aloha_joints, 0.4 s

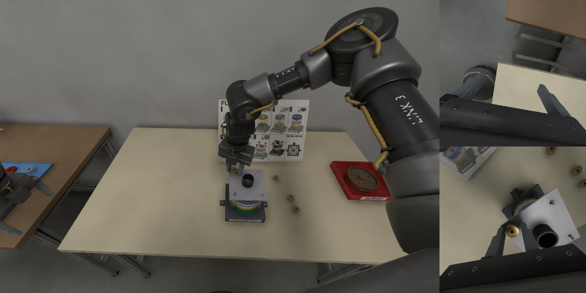R joints 111 18 -127 107 -56 11 -146, 505 -167 1016, 0 0 -100, -63 -78 0, 33. L joints 108 57 -122 96 -73 8 21, 501 470 1012, 0 0 -100, 96 -28 0, 110. Torso joints 820. Base. Camera 130 -19 1520, 70 -17 -69, -24 -97 0
[1.893, 0.990, -2.132, 1.670, -1.267, 0.142, 0.366, 1.00, 1.945, 0.315, -2.216, 1.867, -0.972, 0.193, -2.540, 0.30, 0.820, 0.000, 0.000, 0.000]

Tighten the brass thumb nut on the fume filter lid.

[1.893, 0.990, -2.132, 1.671, -1.267, 0.141, 0.367, 1.00, 1.956, 0.307, -2.237, 1.869, -0.950, 0.199, -2.788, 0.12, 0.820, 0.000, 0.000, 0.000]
